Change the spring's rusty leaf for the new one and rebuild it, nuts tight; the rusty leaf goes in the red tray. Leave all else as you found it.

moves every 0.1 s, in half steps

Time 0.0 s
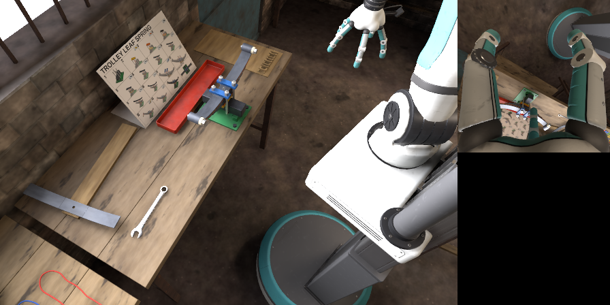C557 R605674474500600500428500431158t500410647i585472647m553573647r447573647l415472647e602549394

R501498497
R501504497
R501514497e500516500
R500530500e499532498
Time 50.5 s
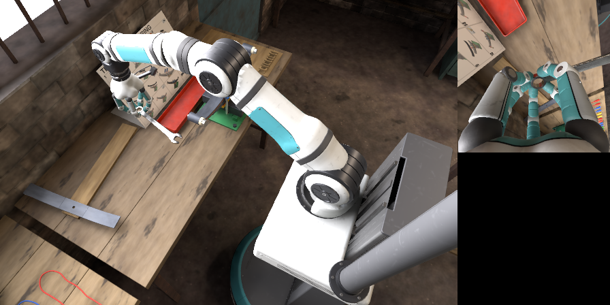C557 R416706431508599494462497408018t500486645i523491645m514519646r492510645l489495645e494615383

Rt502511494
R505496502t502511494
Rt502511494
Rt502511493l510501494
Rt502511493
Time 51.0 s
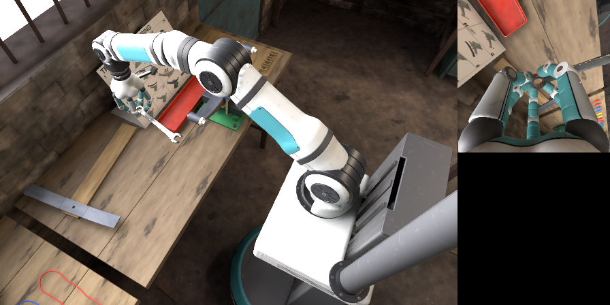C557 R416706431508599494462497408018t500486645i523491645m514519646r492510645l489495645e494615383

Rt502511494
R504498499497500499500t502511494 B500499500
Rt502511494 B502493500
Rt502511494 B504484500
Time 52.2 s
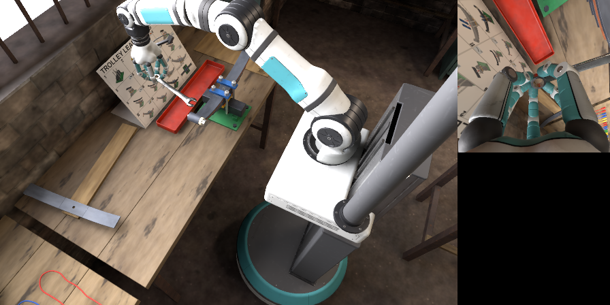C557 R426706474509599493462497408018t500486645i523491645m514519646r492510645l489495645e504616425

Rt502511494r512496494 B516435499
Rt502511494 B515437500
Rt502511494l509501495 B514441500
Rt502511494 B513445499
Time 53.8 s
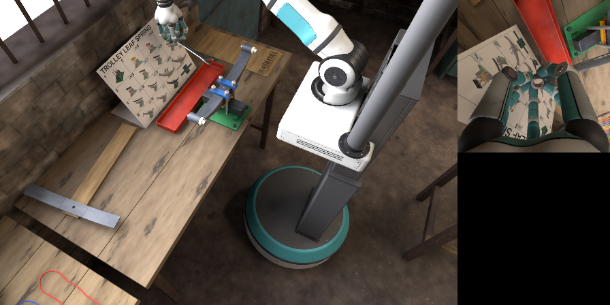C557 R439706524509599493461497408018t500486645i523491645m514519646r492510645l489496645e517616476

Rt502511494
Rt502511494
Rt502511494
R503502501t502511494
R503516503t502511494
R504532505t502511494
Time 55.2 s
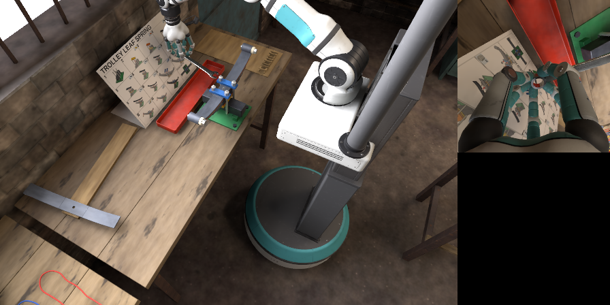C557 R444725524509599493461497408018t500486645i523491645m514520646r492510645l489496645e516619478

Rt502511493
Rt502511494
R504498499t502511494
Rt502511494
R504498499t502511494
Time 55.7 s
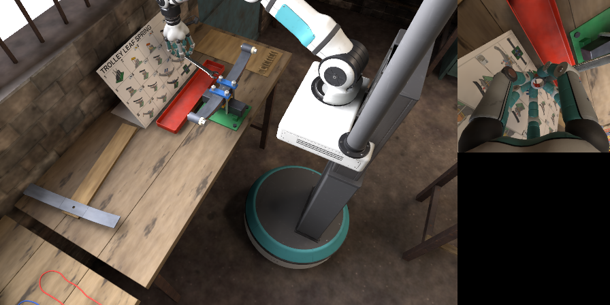C557 R444725524509599493461497408018t500486645i523491645m514520646r492510645l489496645e516619478

R506500498496504499500t502511494
R508504499494506500500t502511494
R510506499494504500500t502511493
R511502496t502511493
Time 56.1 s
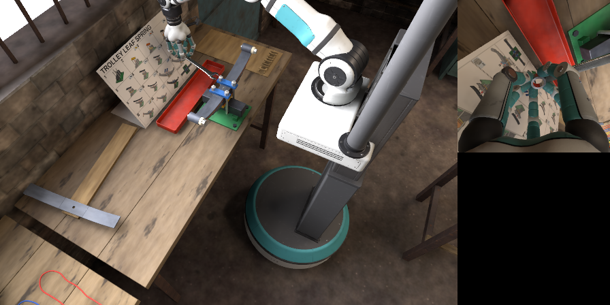C557 R445726524508599489459494409018t500486645i523491645m514520646r492510645l489496645e516620479

R513498495t502511493
R513496495t502511494
R513498494497502499500t502511494
R513498494t502511494
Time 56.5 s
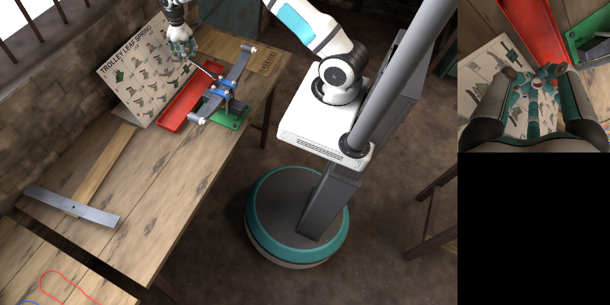C557 R447726523508599489458493409018t500486645i523491645m514520646r492510645l489495645e517618478

R513498495t502511494
R513496495500500500500t502511494
R513496494t502511494
R513498494t502511494
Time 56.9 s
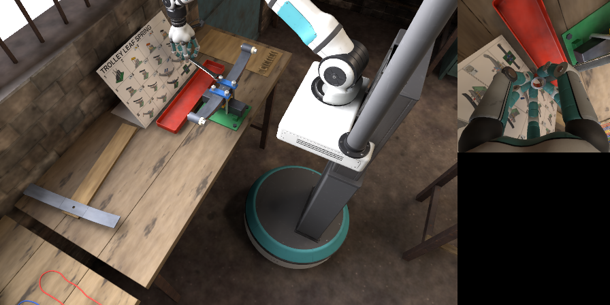C557 R449726522508599488458493410018t500486645i523491645m514520646r492510645l489495645e518615478

R511498494t502511494
R513496494t502511494
R511496496t502511494
Rt502511493
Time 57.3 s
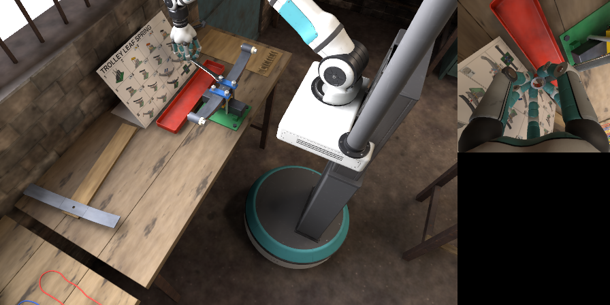C557 R451726521508599489458493410018t500486645i523491645m514520646r492510645l489495645e519613477

Rt502511493
Rt502511493
R505498496t502511494r513495493
R502498493499498498500t502511494
R497500486499492498500t502511494
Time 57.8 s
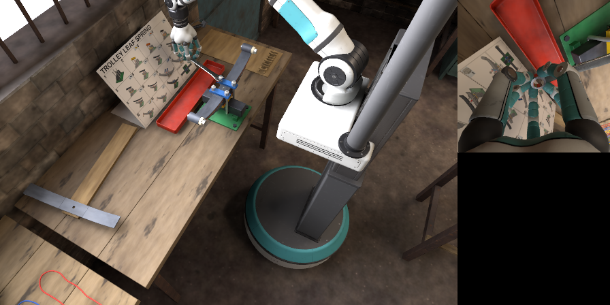C557 R451726521508599489458493409018t500486645i523491645m514520646r492510644l489495645e519613477

R494500483497488499500t502511494
R494498481497488499500t502511494
R490498476499486498500t502511494
R485498467500480500500t502511494r513496494l509502495
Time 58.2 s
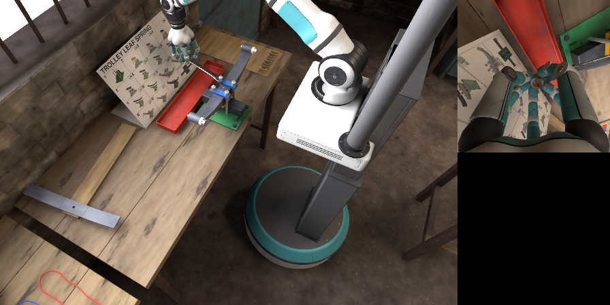C557 R449726518509599490467494406018t500485645i524491645m513519645r492509644l489494645e518614476

R478500453498474501500t502512493
R473498439497470499500t502512493m489474482
R472500431497466499500t502513493l509504495
R478500429497462499500t502513493
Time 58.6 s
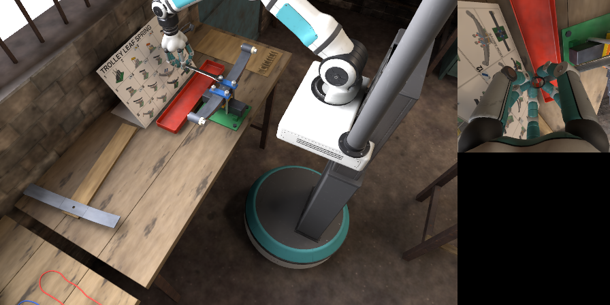C557 R443726508511599492489494401018t500485645i523490645m513519645r491508644l489494645e515614470

R483498432497464499500t502513493
R491498436497466499500t502512493r513497494
R495498449497472499500t502512493l510502495
R500498464497480499500t502512493
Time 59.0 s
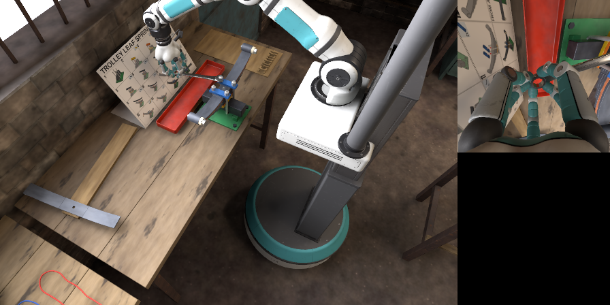C557 R439726495513599495514493401018t500485645i523491645m514519645r492509644l489495645e513612464

R504500480499488498500t502512494
R506500492t502512494
Rt502512494
Rt502512493
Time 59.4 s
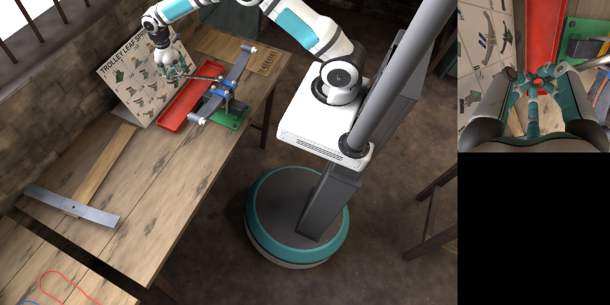C557 R438726493513599496520493402018t500485645i523491645m514519645r492509644l489495646e512612462

Rt502512493
R505498502497502499500t502512493
R505498509497504499500t502512493
R494496508499504498500t502512493
R477494501t502511494
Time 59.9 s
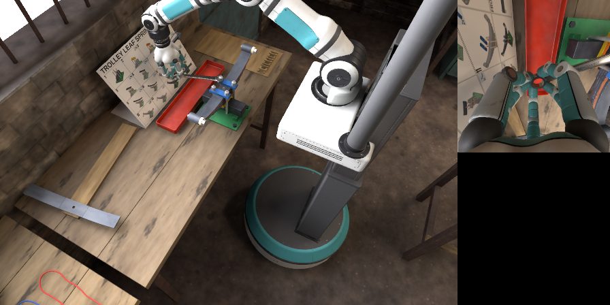C557 R438726494513599495518493402018t500486645i523491645m514519646r492510644l489495645e512613463

R463486496t502511494
R454476495t502511494
R465468508500512500500t502511494
R490468533500530500500t502511494
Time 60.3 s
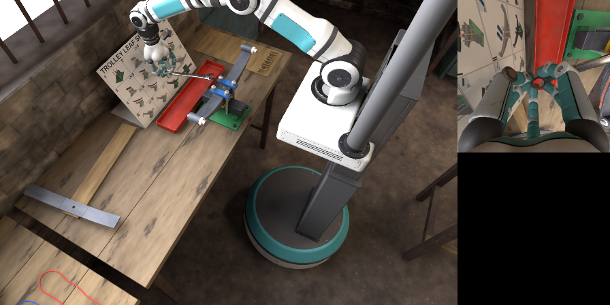C557 R429722494513599495514493401018t500486645i523491645m514519646r492510644l489495645e508619463

R510476554500542500500t502511494
R516488560500548500500t502511494
R514498561499550498500t502511494
R514500561499550498500t502511494
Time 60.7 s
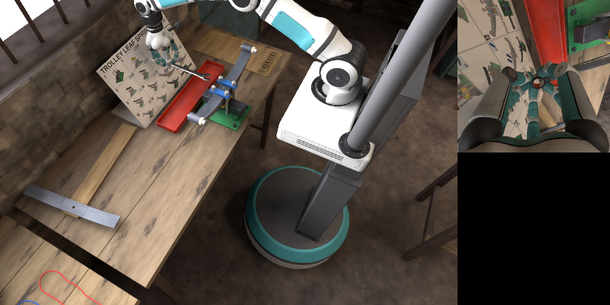C557 R431719506511599490479493403018t500486645i523491645m514519646r492510644l489495645e510621470

R518510547500540500500t502511494
R521522525500524500500t502511494
R525526504500512500500t502511494
R525520494t502511494
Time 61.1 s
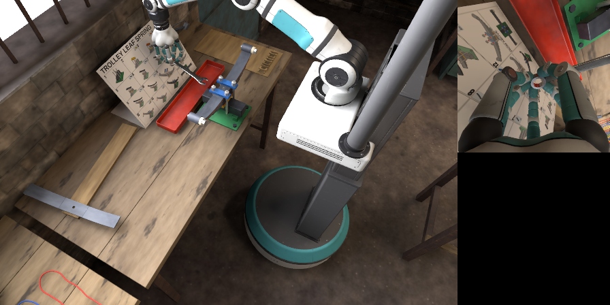C557 R435724512508599488458493409018t500486645i523491645m514519646r492510644l489495646e512622473

R520510491t502511494
R513502494t502511494
Rt502511494
Rt502511493
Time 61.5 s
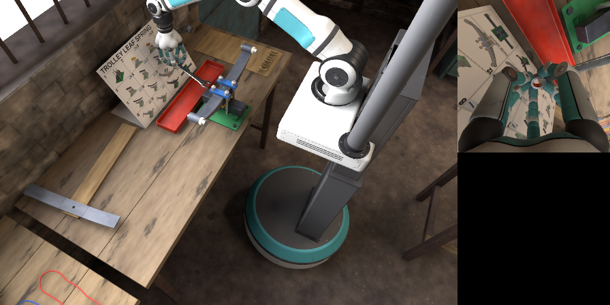C557 R437725511508599489458493409018t500486645i523491645m514519646r492510644l489495646e513619473

Rt502511493
Rt502511494
Rt502511494
R504498499t502511494
R508500497t502511494
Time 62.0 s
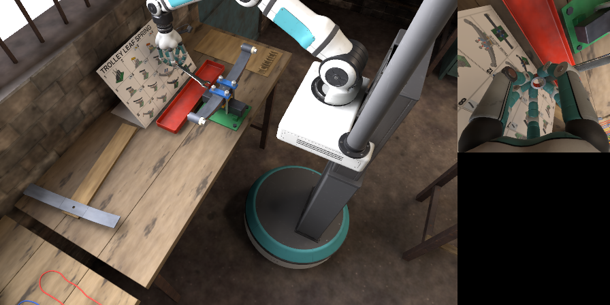C557 R437725511508599489458493409018t500486645i523491645m514519646r492510644l489495645e513619473

R511500496498500501500t502511494
R513500494t502511494
R513500494t502511494
R513498495t502511494
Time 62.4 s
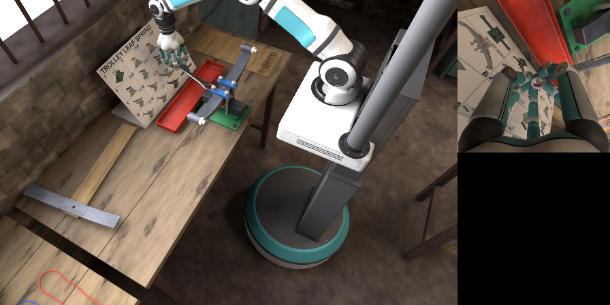C557 R439726510508599488458492409018t500486645i523491645m514519646r492510644l489495645e514617472

R513496495t502511494
R513496495t502511494l510503495
R513498495t502511493l510503494
R511498496t502511493
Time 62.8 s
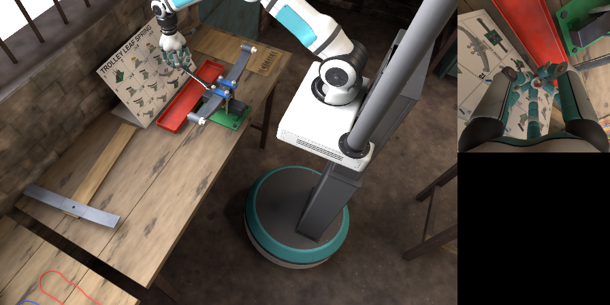C557 R441726509508599488459492409018t500486645i523491645m514519646r492510644l489496646e515615472

R511496496t502511493l510502494
R513496494t502511494
R513496495t502511494
R513498495t502511494
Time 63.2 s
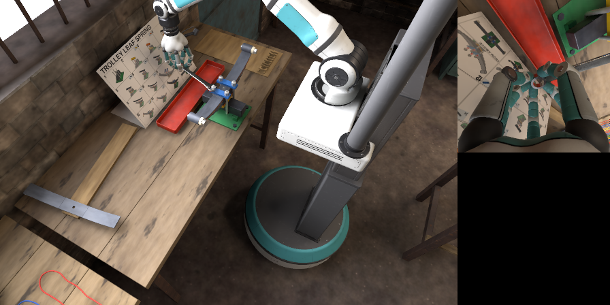C557 R443726507508599488458492409018t500486645i523491645m514520646r492510644l489496645e516613471

R509498497t502511494
Rt502511494
Rt502511494
Rt502511494
Rt502511494
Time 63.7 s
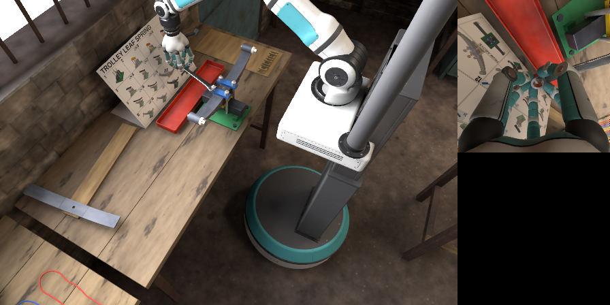C557 R444726507507599488458492409018t500486645i523491645m514519646r492510645l489496645e516612471

R502498493499496498500t502511494
R495498487499490498500t502511494
R492498482497488499500t502511494
R491498480497488499500t502511494
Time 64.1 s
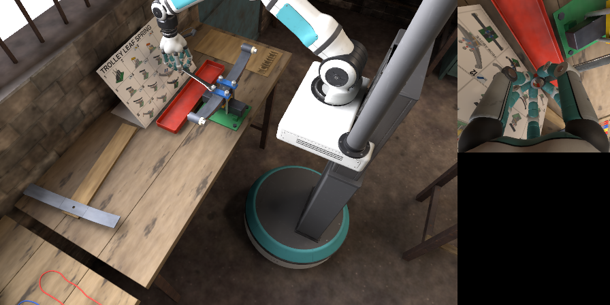C557 R442726505509599489465492407018t500485645i524491645m514519646r492509644l489495645e515613470

R489498474498484501500t502511494
R483498463498480501500t502512493
R476498449497474499500t502512493l509504494
R472500438497466499500t502512493
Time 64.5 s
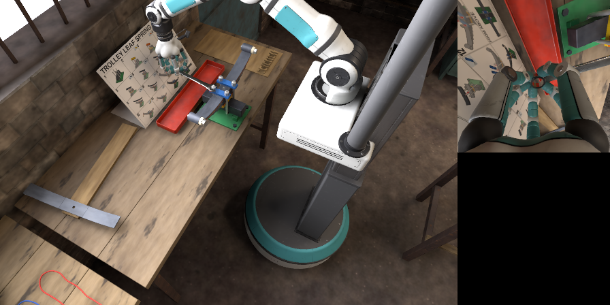C557 R438726499510599490481492402018t500485645i524491645m513519645r491509644l489494645e513614467

R474500431497462499500t502512493
R481498431500462500500t502512493
R486498433498464501500t502512493
R492498439497468499500t502512493
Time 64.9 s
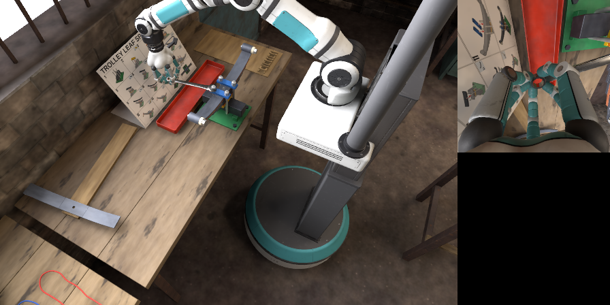C557 R432726485512599494509493401018t500485645i523491645m514519645r491509644l489495645e510614460

R499498454497476499500t502512493
R502498470497482499500t502512493
R505500484t502512494l510502495
R506500494499498498500t502512494
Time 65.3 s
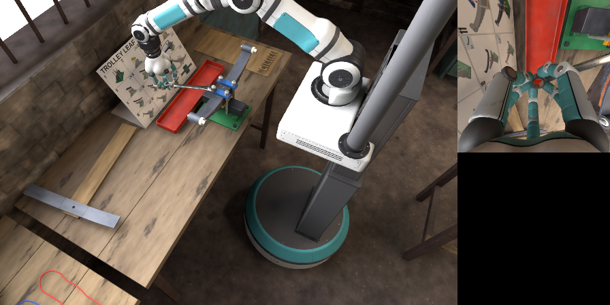C557 R431726479512599495520492402018t500485645i523491645m514519646r492510644l489495645e509613457

Rt502512494
Rt502512493
Rt502512493
R507498502t502512493l510502494
R506498504499502498500t502512493
R501498508499504498500t502511493
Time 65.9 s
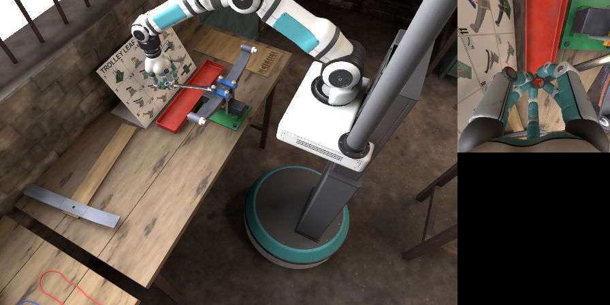C557 R431726480513599495520492402018t500486645i523491645m514519646r492510644l489495645e509614457

R487496506499504498500t502511493i474514482
R468492500t502511494
R458480495t502511494
R456466494499502498500t502511494
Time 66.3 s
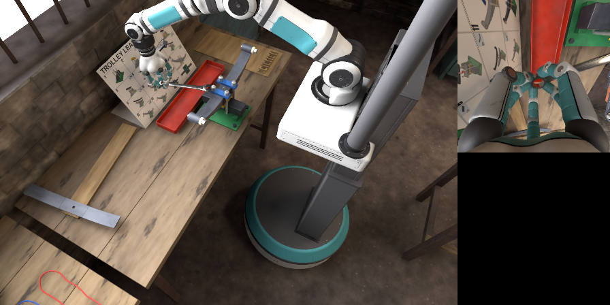C557 R425724480513599494518492402018t500486645i524491645m514520646r492510644l489496645e506619457

R470448493500510500500t502511494
R490440491500520500500t502511494
R499452485500532500500t502511494
R498472482500540500500t502511494
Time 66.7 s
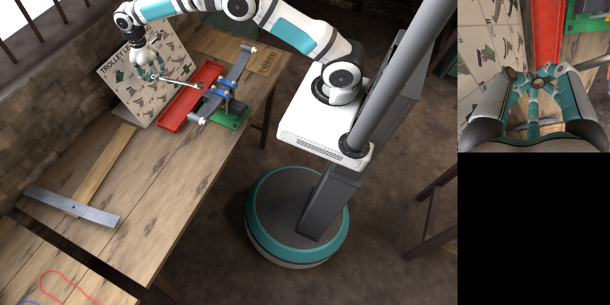C557 R420713478512599493503492400018t500486645i523491645m514520646r492510644l489496645e506618456

R497488480499544498500t502511494
R495492480499546498500t502511494
R497494480500546500500t502511494
R497494480500546500500t502511494
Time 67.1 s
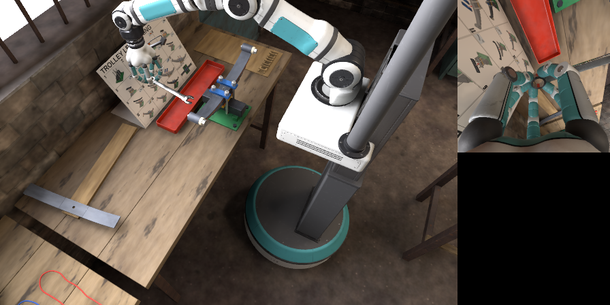C557 R419712473509599489469493405018t500486645i523491645m514520646r492510644l489496645e507616454

R497494480498544501500t502511494
R497498480497544499500t502511494
R497498480499546498500t502511494
R499496479500546500500t502511494
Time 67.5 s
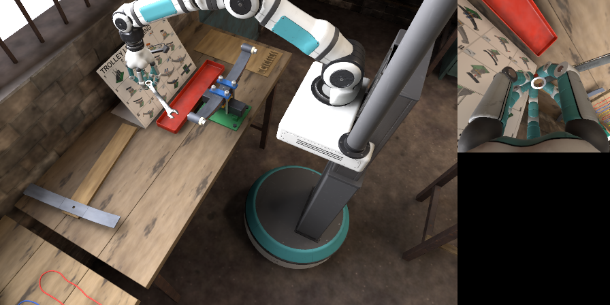C557 R417712468505599487438493422018t500486645i523491645m514520646r492510644l489496645e507615453

R499496479500544500500t502511494
R497496480498544501500t502511494
R495496480498546501500t502511494
R497496480500546500500t502511494l509502495
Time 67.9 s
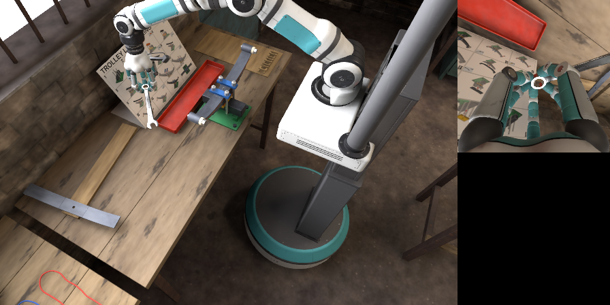C557 R416712463500599486415492448018t500486645i523491645m514520646r492510644l489496645e509612451

R499498479500544500500t502511494
R497496480498544501500t502511494
R497496480498546501500t502511494
R497496480498546501500t502511494
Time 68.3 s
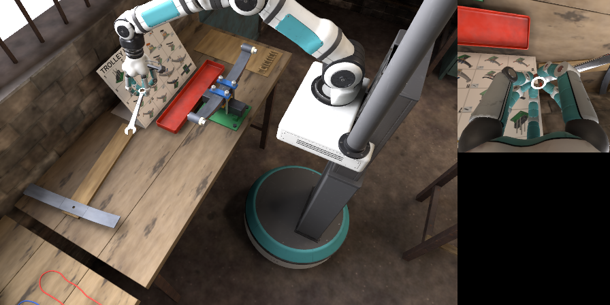C557 R414712459495599487402493480018t500486645i523491645m514520646r492510644l489496645e510609448

R499498477498544501500t502511494
R497496478500544500500t502511494
R497496480500546500500t502511494
R497496480498546501500t502511494
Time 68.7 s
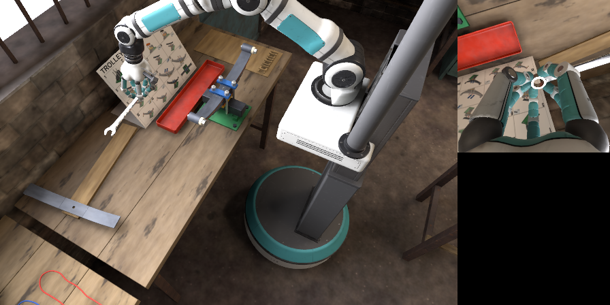C557 R413712454491599490401493515018t500486645i523491645m514520646r492510644l489496645e511607445

R497496480498546501500t502511493
R497498480498546501500t502511493
R497498478498544501500t502511494
R497496478500544500500t502511494
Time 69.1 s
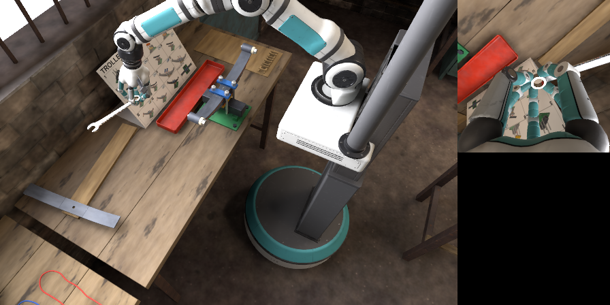C557 R412712449488599493412493548018t500486645i523491645m514520646r492510644l489496645e511606443

R497496480500546500500t502511494
R497496480499546503500t502511494
R497496480501546502500t502511494
R497496480500546500500t502511494
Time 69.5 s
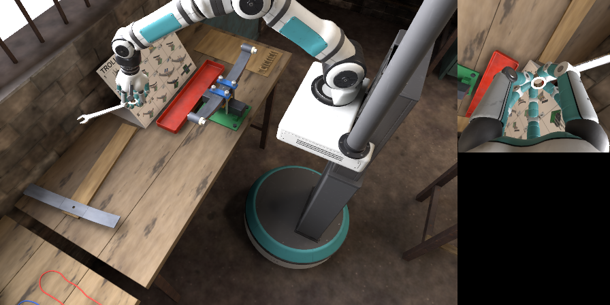C557 R410712444487599498434493575018t500486645i523491645m514520646r492510644l489496645e511606439

R497498478498544501500t502511494
R497498478499544503500t502511494
R497500478501546502500t502511494
R497502478500546500500t502511494r513495494
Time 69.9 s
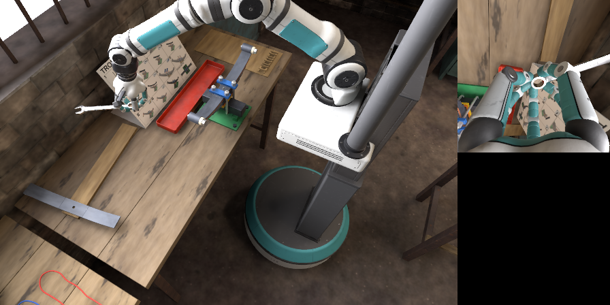C557 R409712439487599502464493593018t500486645i523491645m514520646r492510644l489496645e510607436

R495510480500546500500t502511494
R495518480501544502500t502511494
R499538484501536502500t502511494
R500562487501526502500t502511493
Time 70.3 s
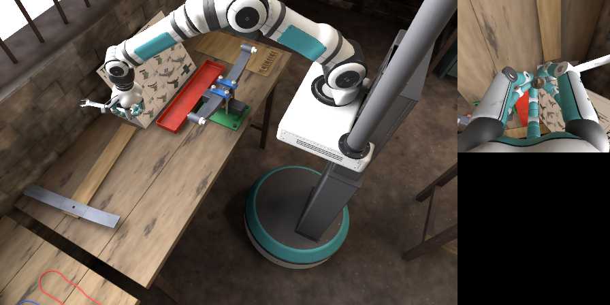C557 R408718435489599507495493600018t500486645i523491645m514520646r492510645l489496645e507611433

R500576494499514503500t502511493r513495493
R501582497t502511493
R504584501t502511494
R504584501501500502500t502511494
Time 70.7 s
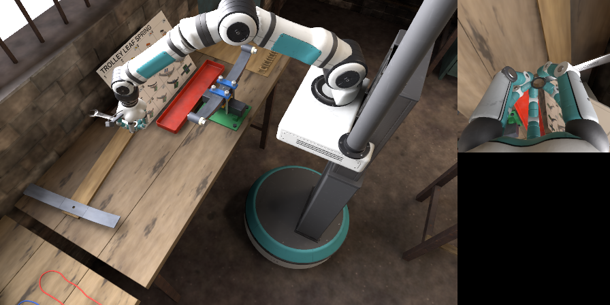C557 R407736434489599507502493600018t500486644i524491645m514520646r492510645l489496645e502621432

R503582501t502511494
R503578501t502511494
R504562501t502511494
R503542501t502511494
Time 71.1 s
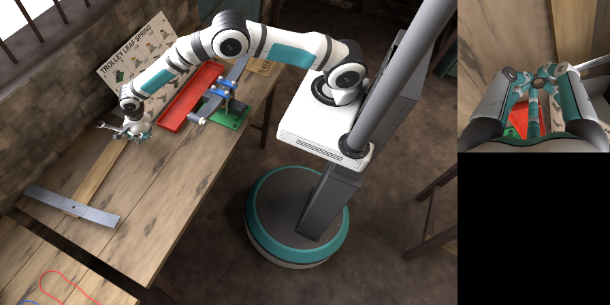C557 R407754434489599507502493600018t500486645i524491645m514520646r492510645l489496645e498632432

R503520501t502511494
Rt502511493
R503496501t502511494
Rt502511494
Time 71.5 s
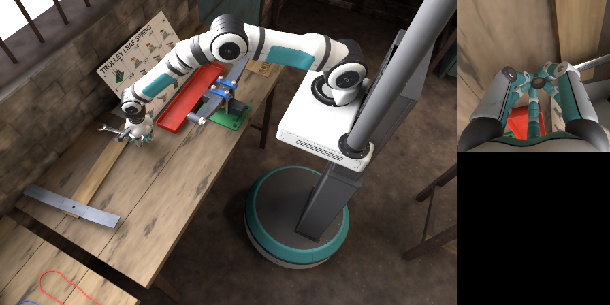C557 R407757434489599507502493600018t500486645i524491645m514520646r492510645l489496645e497634432

R503498501t502511494
R500506500t502511493
R500516500t502511493
R501520502t502511493
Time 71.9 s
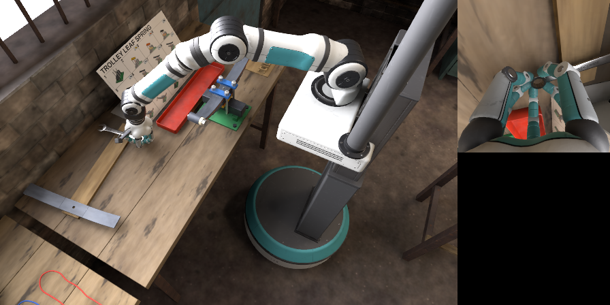C557 R407759434489599507502493600018t500486644i524491645m514520646r492510645l489496645e496636432

R501516502t502511494
R503508501t502511494
Rt502511494
Rt502511494
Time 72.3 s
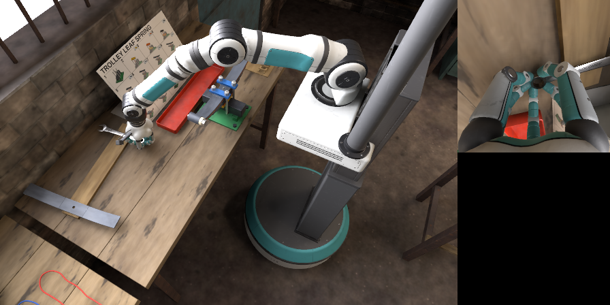C557 R407761434488599507502493600018t500486645i523491645m514520646r492510645l489496645e496638432

Rt502511494
R503500501t502511494
Rt502511494
Rt502509495i478510486m488479486r508494495l507502496
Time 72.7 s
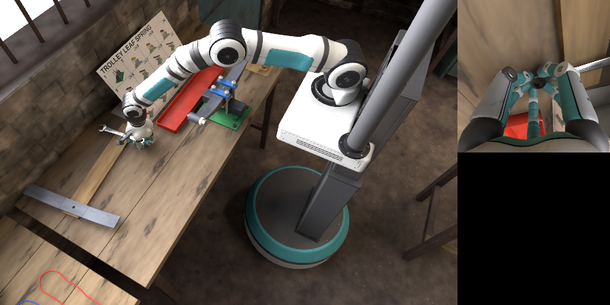C557 R407762434488599507502493600018t500486645i523491645m514520645r492510645l489496645e496638432

Rt501503498i491505496m496491496r504498498l503501499
Rt500499500i500500501m500500501r500501500l499500500
Ri501500500m501500500r500501500
Rm501500500r500501500
